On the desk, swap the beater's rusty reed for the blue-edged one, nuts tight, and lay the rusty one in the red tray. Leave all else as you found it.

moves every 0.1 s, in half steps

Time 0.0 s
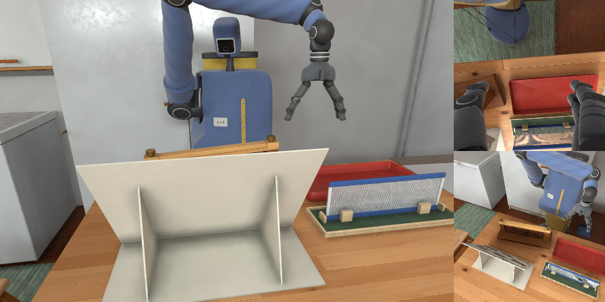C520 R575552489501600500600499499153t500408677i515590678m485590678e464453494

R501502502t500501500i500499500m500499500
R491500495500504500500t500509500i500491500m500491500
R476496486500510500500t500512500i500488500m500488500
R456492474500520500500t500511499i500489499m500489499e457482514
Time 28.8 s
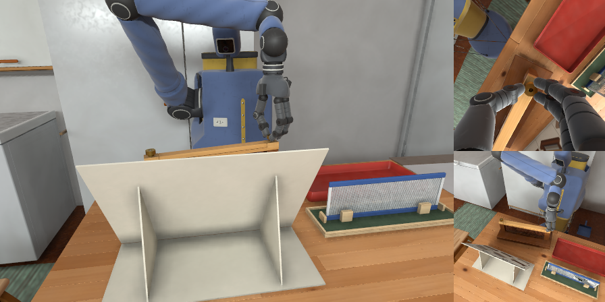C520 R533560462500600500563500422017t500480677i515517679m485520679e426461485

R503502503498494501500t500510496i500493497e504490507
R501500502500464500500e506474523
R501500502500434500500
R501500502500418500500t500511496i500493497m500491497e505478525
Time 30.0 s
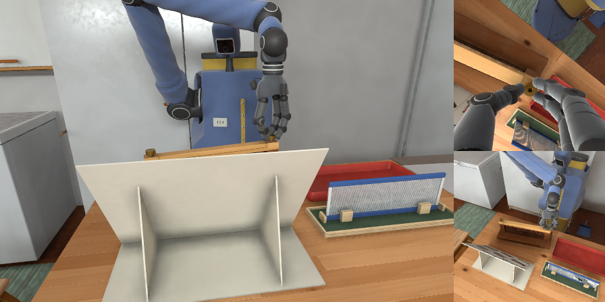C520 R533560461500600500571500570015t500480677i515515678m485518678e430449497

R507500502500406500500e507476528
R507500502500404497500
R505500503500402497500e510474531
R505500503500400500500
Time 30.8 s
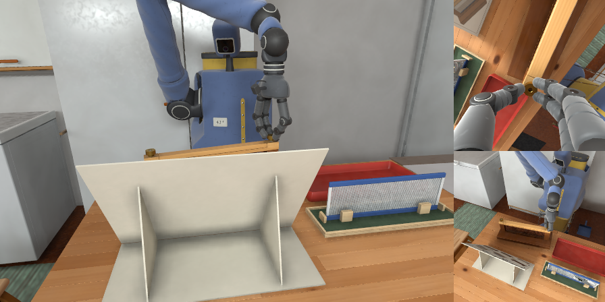C520 R534560461500600500434500575015t500480677i515516678m485518678e437439511

R506500508499402498500e516478536
R505500506502400499500e518478534
R504500507502398499500
R504500507500400500500
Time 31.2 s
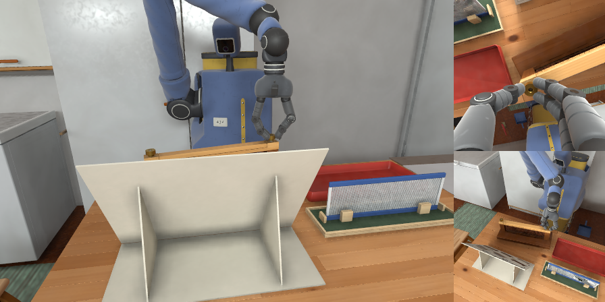C520 R534560461500600500400500508015t500481677i515516678m485518679e441434519

R502500506500402500500
R502500506500402500500e525480539
R501500507502402499500
R499500506502400499500
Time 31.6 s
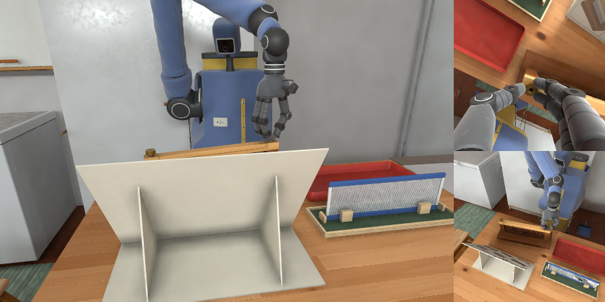C520 R534560462500600500422500437015t500481677i515517678m485519679e447430526

R500500503500400500500e530484540
R500500503500428500500
R500500503500470500500
hold
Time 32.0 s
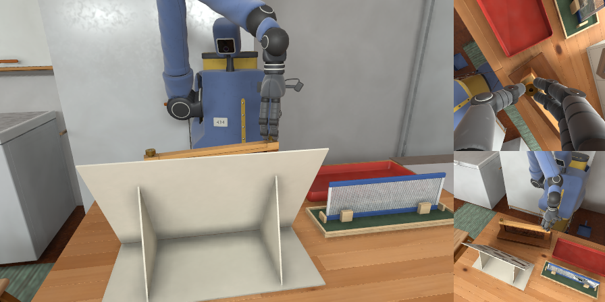C520 R534560462500600500464500407014t500481677i515517678m485519679e451428532

R501500502
Rm500489496
R501500502500504500500t500506497i500496498m500495498
R501500502500506500500t500499500i500501500m500501500e489504486
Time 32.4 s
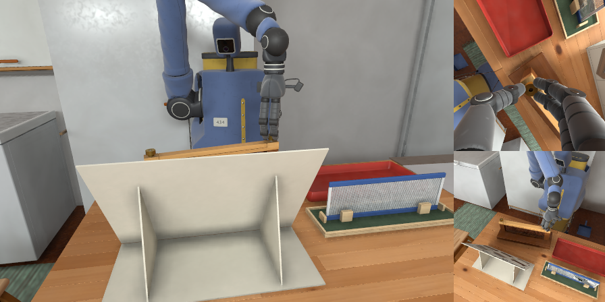C520 R534560462500600500463500407015t500480677i515517678m485519679e451428532

R501500502500506500500t500498500i500502500m500501500e483506480
Rt500497500i500503500m500502500e485508481
R503502503500528500500t500497500i500504500m500504500e467520457
R503502503498568501500t500493500i500508500m500507500e457528442
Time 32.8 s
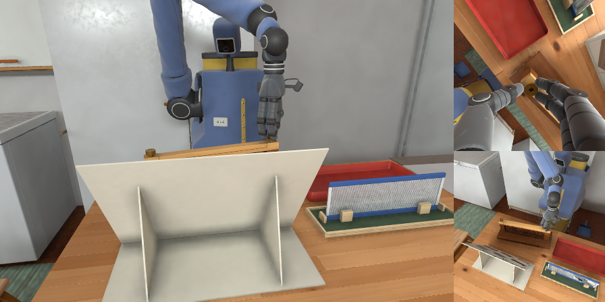C520 R534559462501600500447501415023t500477677i515521678m485523679e445430526

R503502500498590501500t500495499i500508499m500505499
R504502502501598502500i500505499m500502499
R504502502501598502500i500501500
R503502500498598501500e483520470
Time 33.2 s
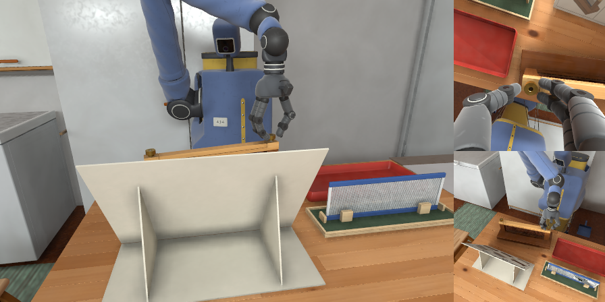C520 R534559462501600501404501473032t500472676i515527678m485526678e439436515

R503502500498598501500
R503502503500598500500
R501502502500596500500e486518470
R501502502500596503500
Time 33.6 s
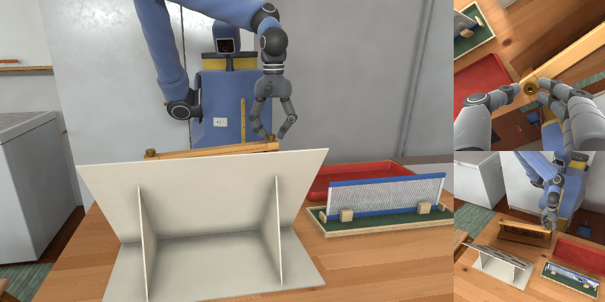C520 R534559461501600500412501547031t500472676i515526678m485526678e434441508

R504502502500596503500
R501502502498598501500e486524470
R498502501500598500500
R500500503500598500500e490522475
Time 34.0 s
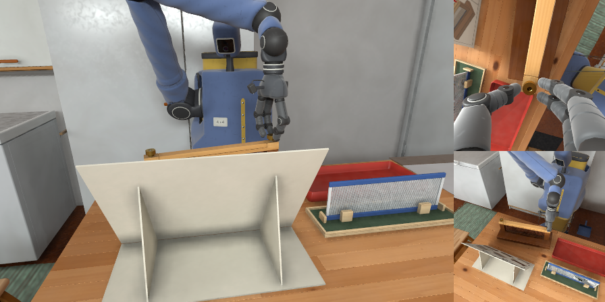C520 R534559461501600500459500591031t500472676i515526678m485526678e431446501

R501502502500596503500
R503502503500594503500
R503502503500588500500e493516482
R501502502500588500500e496504495
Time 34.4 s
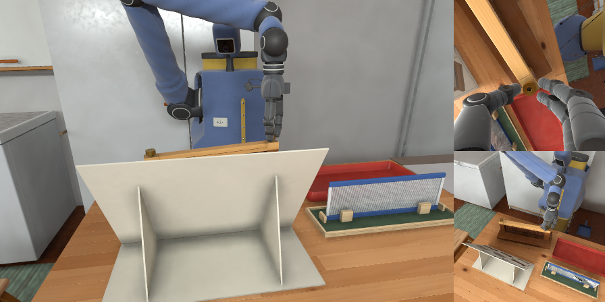C520 R534560461500600500529500596031t500472676i515526678m485526678e429451496

R500500503498592501500
R501502504498596501500e493518479
R501504502500598500500
R501502504501598502500e495522478
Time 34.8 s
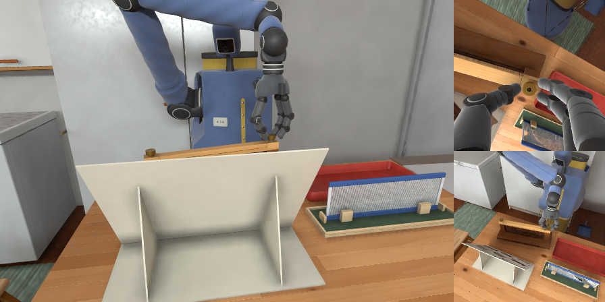C520 R533560461500600500590500543031t500472676i515526678m485526678e428455492

R501502504501594502500
R504500505498592501500e498518481
R503502503498594501500
R501502504500594500500e498520481
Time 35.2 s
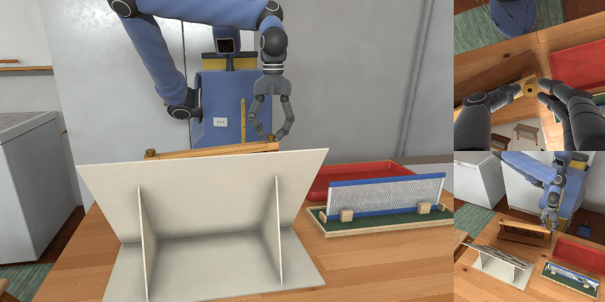C520 R533559462500600500596500473031t500472676i515526678m485526678e427459487

R503502503500592500500
R503502503500592500500
R503502503501566502500e500510490
hold
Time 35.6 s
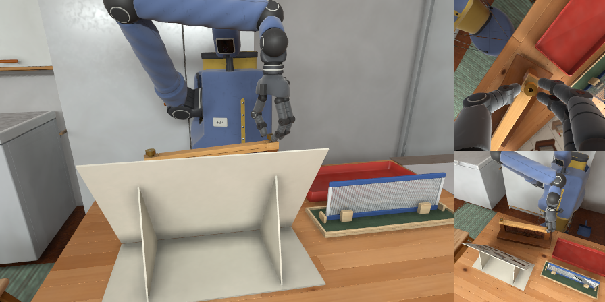C520 R533560462500600501568500427031t500472676i515526678m485526678e426464483

R503500503498504501500
hold
Ri500498500m500498500
R501502502500504500500t500504501i500495500m500495500
